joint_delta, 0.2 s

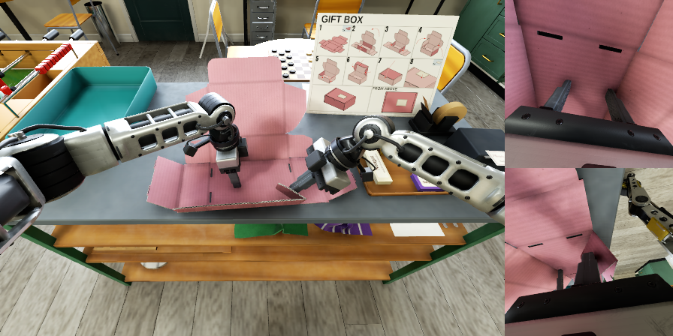R joints 43 44 -59 99 -94 68 126, 413 -106 894, -4 57 -82, -100 -8 0, 0. L joints 62 18 -80 74 -111 77 147, 487 43 856, 1 -14 -99, 100 5 0, 65. Torso joints 480. Base. Head 0 52. Camera 114 0 1347, 62 0 -78, 0 -100 0

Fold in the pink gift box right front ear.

R485486486518470480529500 L493498495492500495490501 B500500500
